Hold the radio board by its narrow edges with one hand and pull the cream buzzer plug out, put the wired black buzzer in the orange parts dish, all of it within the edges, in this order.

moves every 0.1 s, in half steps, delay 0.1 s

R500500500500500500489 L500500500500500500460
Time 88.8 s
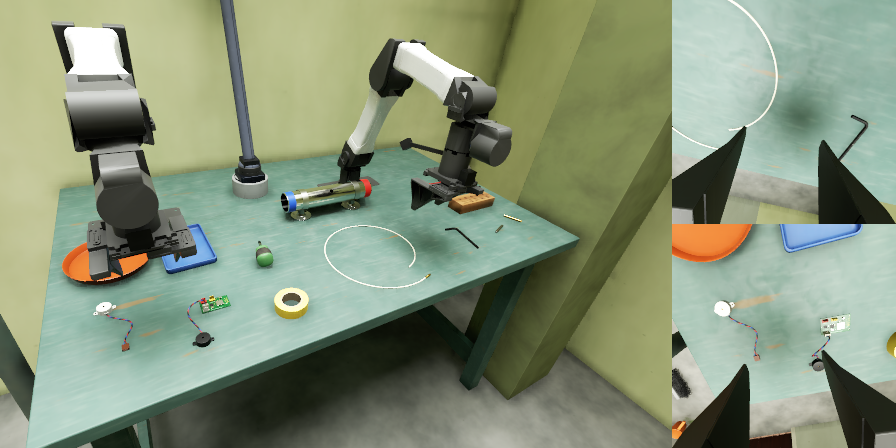C532 R434600362500600502587499550075 L561602436499600500586501551075

R510502486491502497500 L498500488494504500460
R527506468475504494500 L496500468483512499460
R547512457460506486500 L490500449473522500500
R564518458446506482500 L483500430463530502500
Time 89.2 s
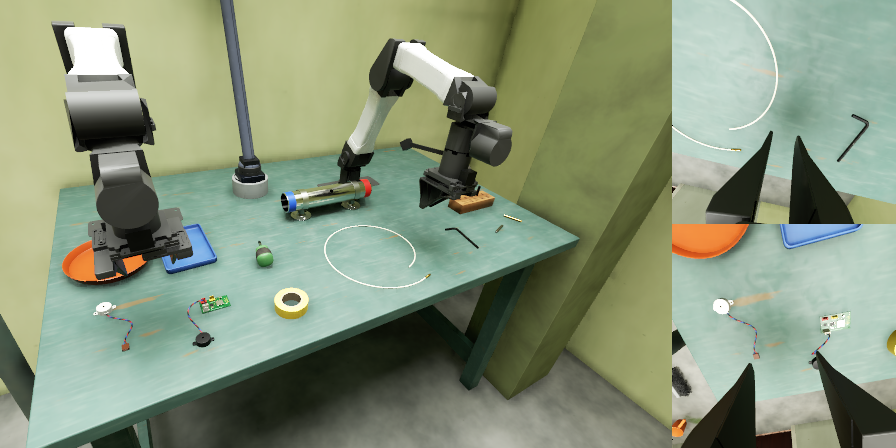C532 R436601360502600498587499549064 L561602434499600498587502549024

R579516470438506478500 L470500415458540501500
R588510480432506474500 L459496408454544500500
R589506490433508467500 L455488401451548499500
R585506495435510462500 L453480400449548500500
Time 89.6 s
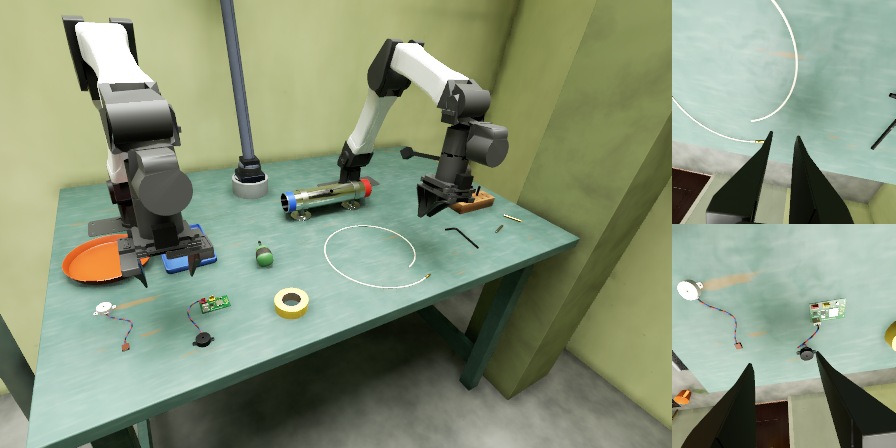C532 R443605361508598480586504550064 L558604426497599486593509536024

R577506504441510460500 L450476398449548500500
R569506513445510459500 L444474400449546500500
R557514519455510464500 L437474409452544501500
R540530527465508471500 L430476422456542502500
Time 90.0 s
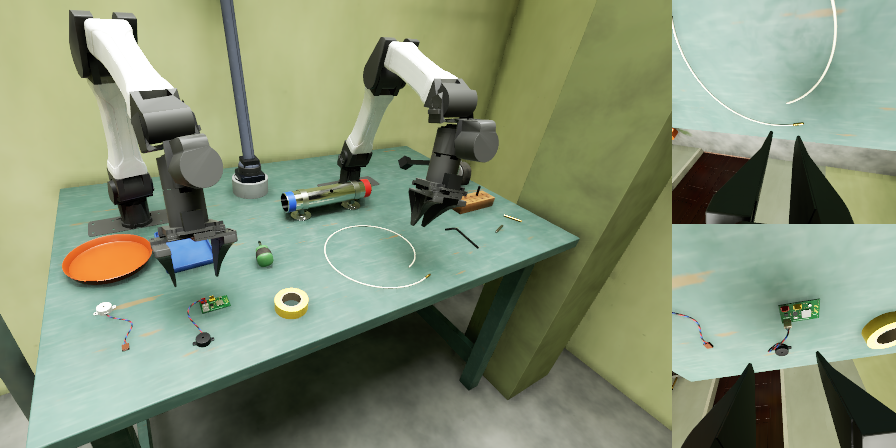C532 R451610366520589460587503550064 L551603414492595469598513515024

R523544524477508480500 L435476437463538502500
R508554518489508491500 L447476454469530502500
R501546510494508496500 L462478468477522501500
R504526499
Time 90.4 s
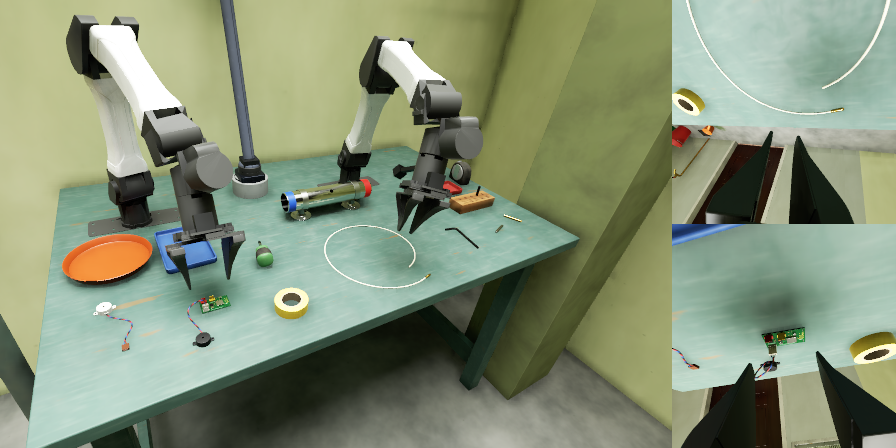C532 R453618372525585454587501549064 L543603406485590458599516498024

L486480488
hold
hold
R505518496497504499500
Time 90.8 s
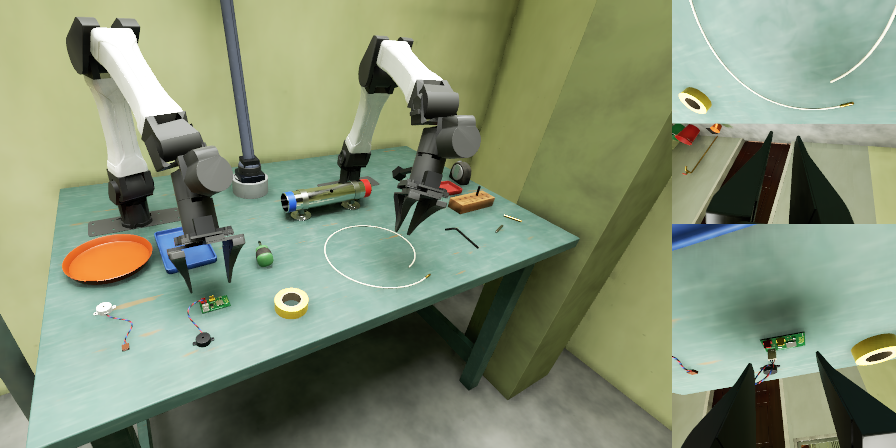C532 R454619372526584452588500548064 L542602404484588456599516495024

R508530491495506497500
R508546493
R503558497498506501500
R501558502499506503500
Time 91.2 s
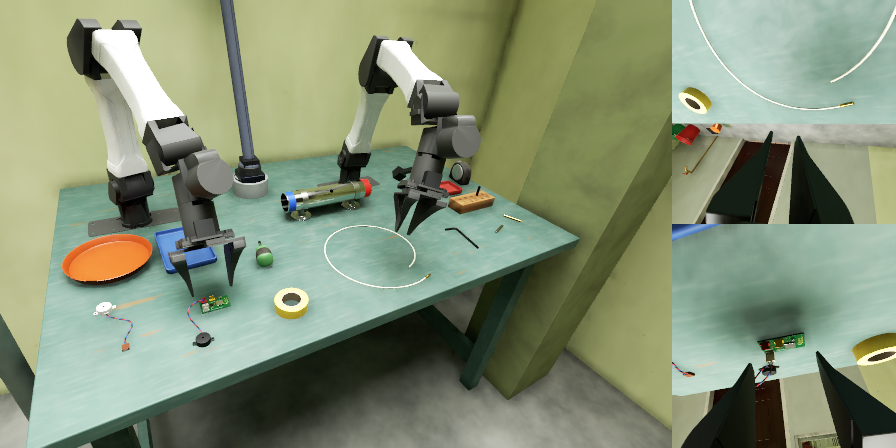C532 R455621371527583451588500547064 L542602404484588456599516495024

R499546503
R501532502499504503500
R503522501
R501522502
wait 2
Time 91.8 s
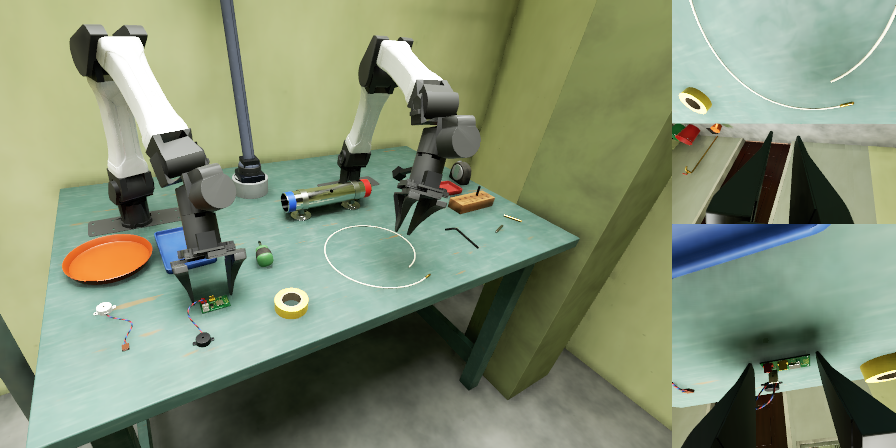C532 R454626372525584451589501546064 L542602404484588456599516495024

R501518502500504500460 L491486492
R499512503501502502460 L491490486490506501500
R494510506501502504460 L481498475487510504500
R487506513504502507490 L468504460482516508500
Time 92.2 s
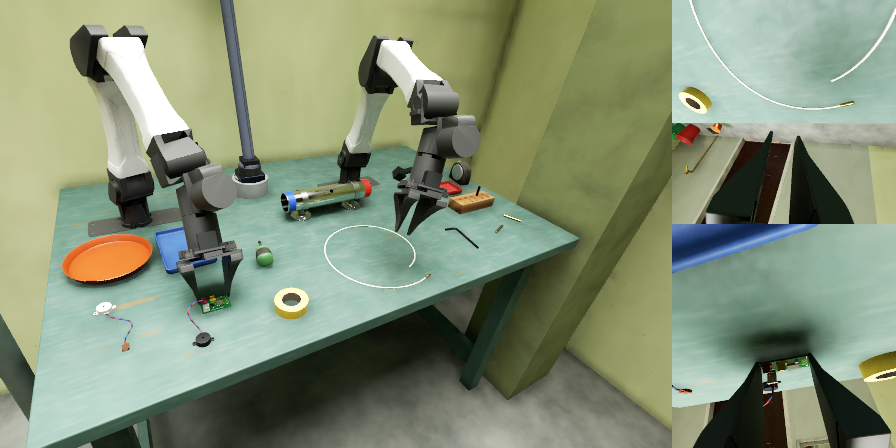C532 R455626371526583451589500546049 L542602404484588456599516495024

R484492516507500508490 L444508445477524512500
R482474521509498510490 L419510434471530516500
R484446522509492510500 L399506428466536519500
R487418519508486506500 L385502426465540522500
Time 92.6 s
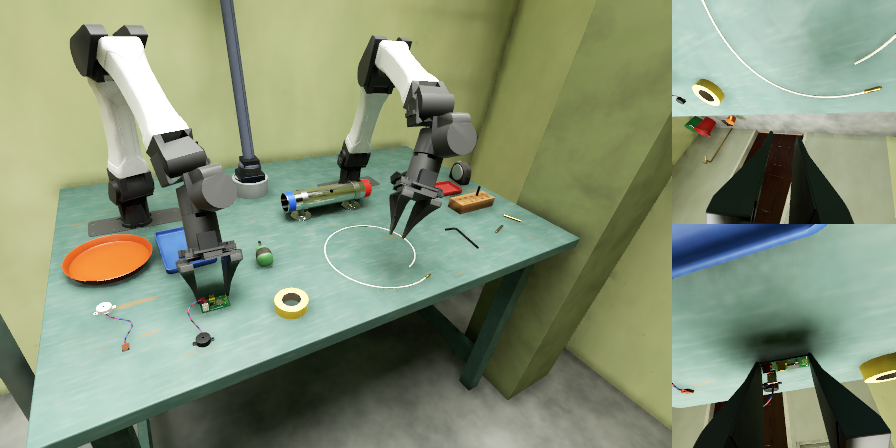C532 R453625373523585453589502547049 L535601397476582448597519484024

R492406515506474500500 L384496428464544524500
R490408514508462498500 L383490433464544524500
R479428519511452501500 L383488439464546524500
R462452525515444506500 L380488449463546523500
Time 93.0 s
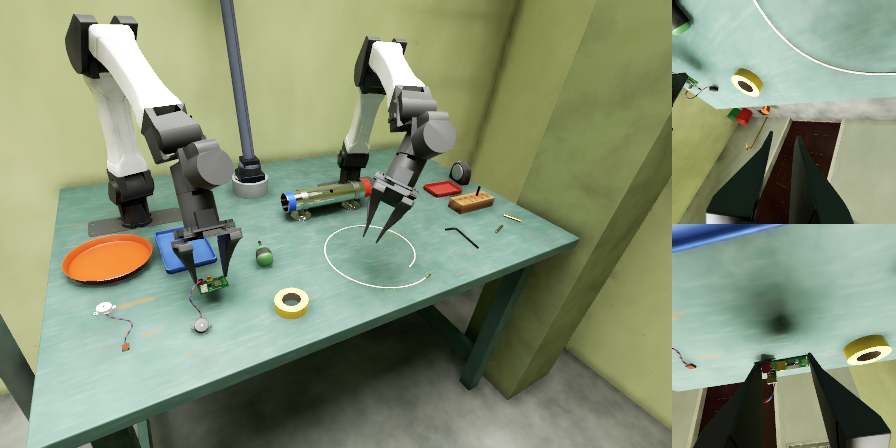C532 R453613373529585457583500555049 L520598388459570441590523464024

R455466529518438509500 L376486456465546522500
R456468533517434507500 L374486463466548524500
R461464534515432501500 L375486471466548524500
R465460535512432498500 L377486479468548523500
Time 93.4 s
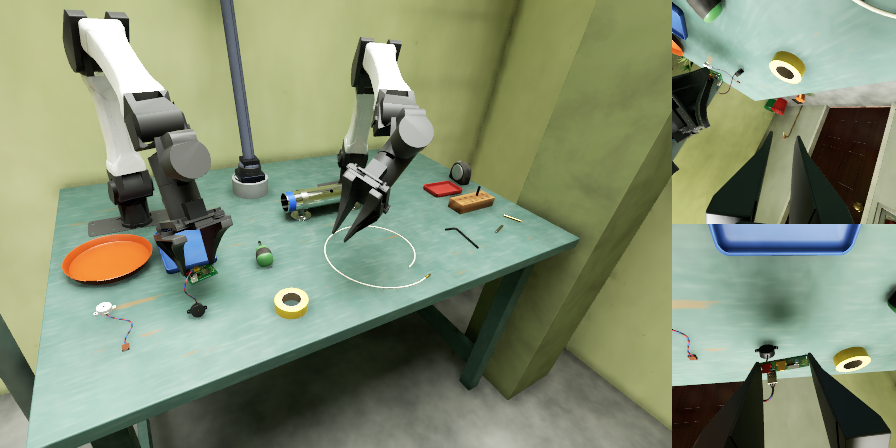C532 R446612376532590469571499571049 L506594383444557441581523446024

R468460536510432492500 L381488489468550523500
R470460537510432491500 L379488495469550521500
R473458538510432486500 L379490502469552521500
R477456539509432482500 L380492512469552521500
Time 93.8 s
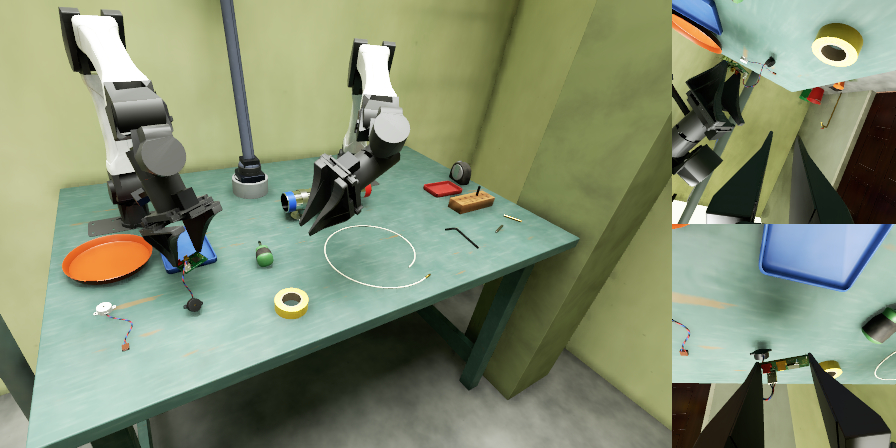C532 R441609380539591484550494586049 L491590381428543446566520428024

R480454540508432479500 L380496520471552520500
R483452544506434473500 L383500528473552519500
R485450545503434470500 L387502535473552519500
R490446545501436466500 L390506538476550518500
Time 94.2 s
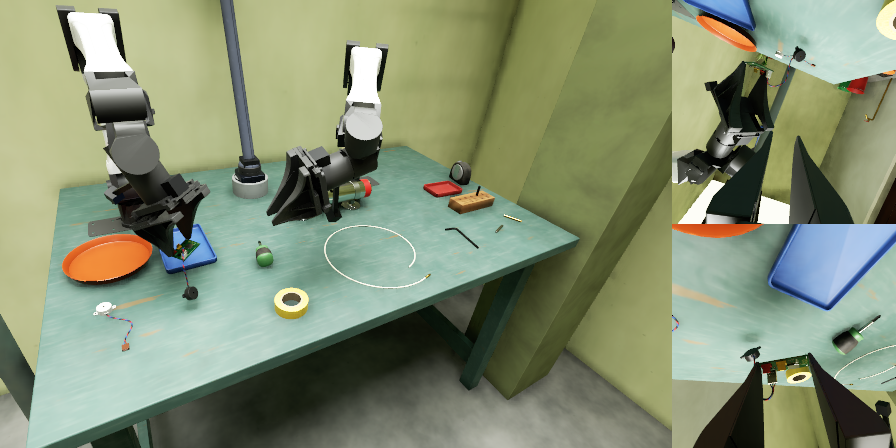C532 R437605384547588499526488596049 L475587383414530458547514413024

R495444544498440461500 L395514539480546517500
R500440540495442458500 L397518534484540516500
R502442533490448457500 L398524523489530512500
R506442525486454458500 L399526514494522508500
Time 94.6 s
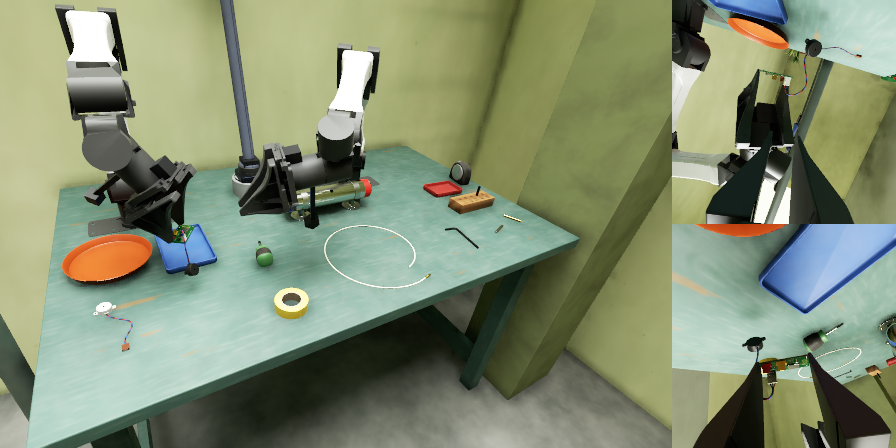C532 R434600389557582512501485599049 L461586387406521473529508405024

R509448516484462463500 L411524504
R509454510483470468500 L427520496
L450510489
L473500481
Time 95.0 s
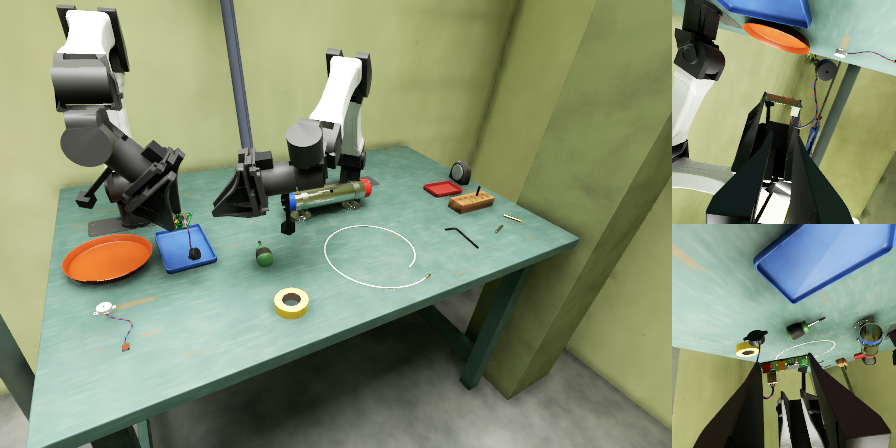C532 R434596391565574517485491598049 L449589390403519482520508402024

hold
hold
hold
hold
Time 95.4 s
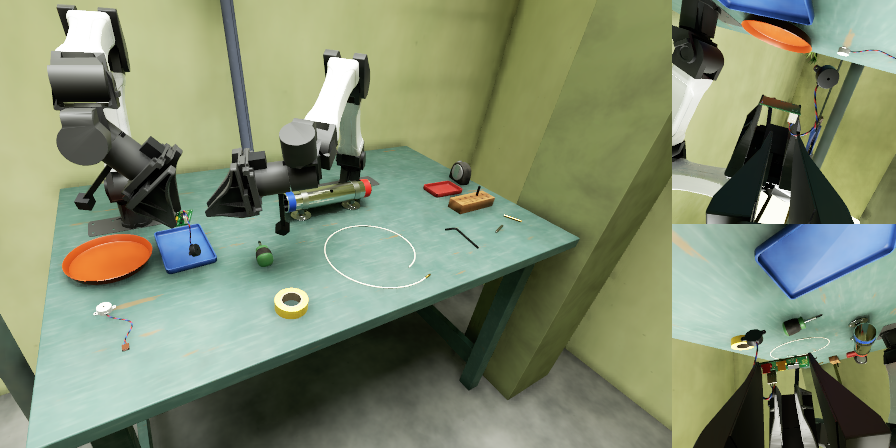C532 R434595391567572518480493598049 L447589389403518481520508402024

hold
hold
hold
L491518484496494493500
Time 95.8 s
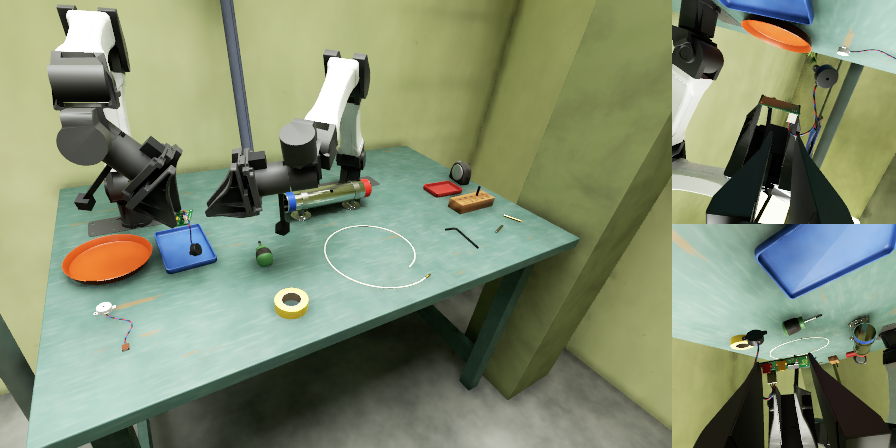C532 R435595391567572519480493598049 L447588389403518481520508402024

L485530480495490485500
L476532478490490482500
L466528480487492481500
hold
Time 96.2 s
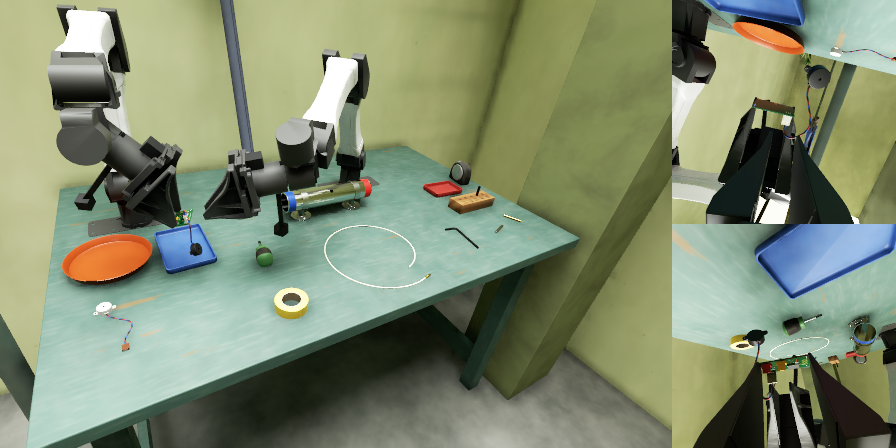C532 R435595391567572519480493598049 L445590388405522478524503403024

L480522485
hold
hold
R510492497496500495500
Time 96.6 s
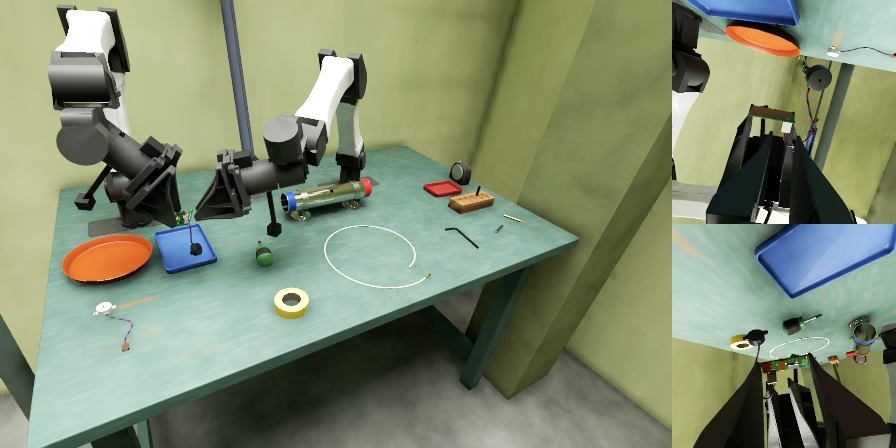C532 R435595391567572519480493598049 L443590387406524476525499403024

R513498496495502497500
R523488493493502498500
R533478491490504495500
R534474493491502497500
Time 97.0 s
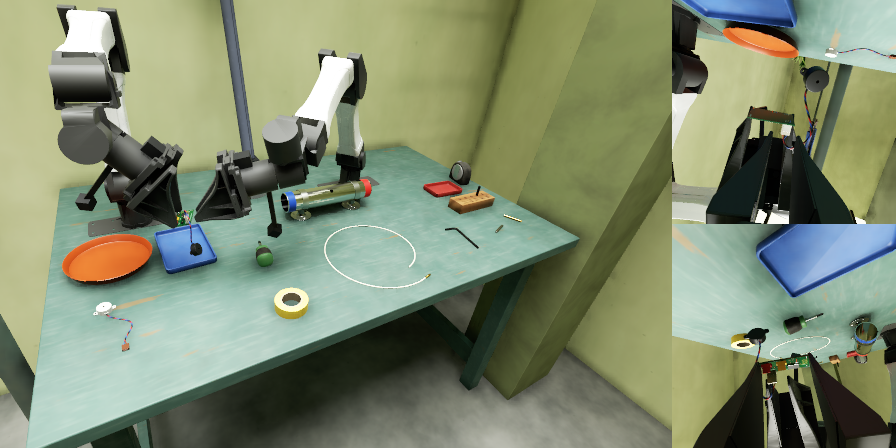C532 R436595391567572519480494598049 L443590387406524476525499403024

R529472493
hold
hold
hold
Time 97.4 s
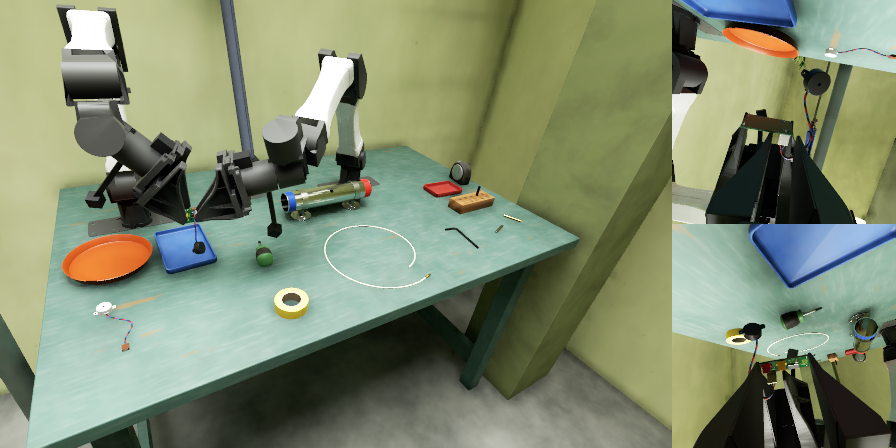C532 R439594393567572519479494598049 L443590387406524476525499403024

hold
hold
hold
hold
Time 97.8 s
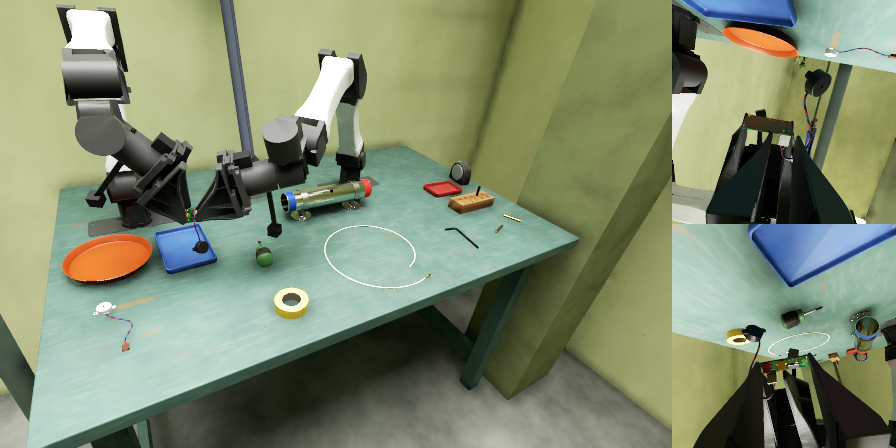C532 R439594392567572518480494598049 L443590387406524476525499403024

hold
hold
hold
hold
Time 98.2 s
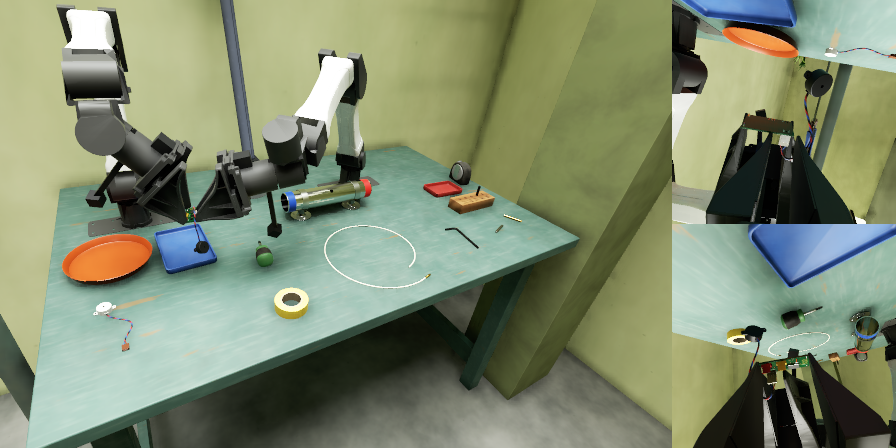C532 R439594392567572518480494598049 L443590387406524476525499403024

hold
R506496494493500498500
R505508503497500499500
R498512507498498501500
